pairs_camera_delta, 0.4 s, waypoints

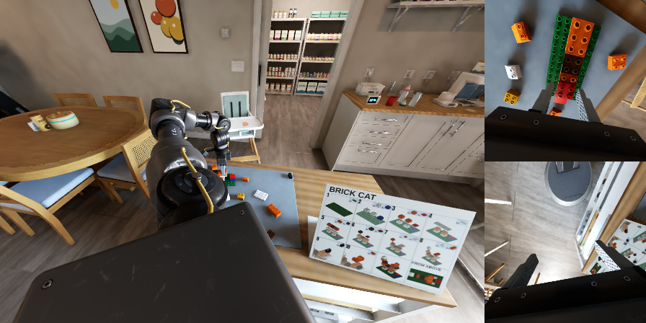R 340 302 137, 0 78 63, -39 -58 72, 110. L -104 46 896, 0 78 63, -6 -63 78, 44. Base. Head 67 39. Camera 690, 0 -78 -63

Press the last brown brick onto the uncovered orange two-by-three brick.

R: position x=+0 y=+0 z=+0 | L: position x=+3 y=-11 z=-13 rotation rx=-0.3 ry=-0.2 rz=-0.3 | base forward=+0 left=+0 turn_left=+0.0
